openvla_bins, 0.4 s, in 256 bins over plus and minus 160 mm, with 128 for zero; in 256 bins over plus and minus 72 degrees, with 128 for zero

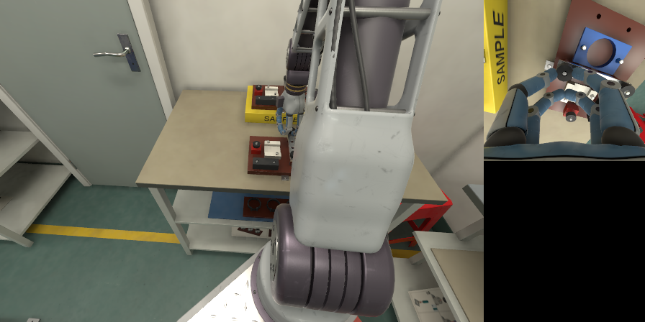R 157 -111 728, 0 66 75, 28 72 -64, 21, tips 18 -17 147, 18 19 147, -18 6 142, -18 -6 143. Base. Camera 543, 0 -67 -74

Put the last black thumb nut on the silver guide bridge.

128 127 129 128 131 131 11 128 128 128 128 128 128 128 128 128 128 128 128 128 128 128
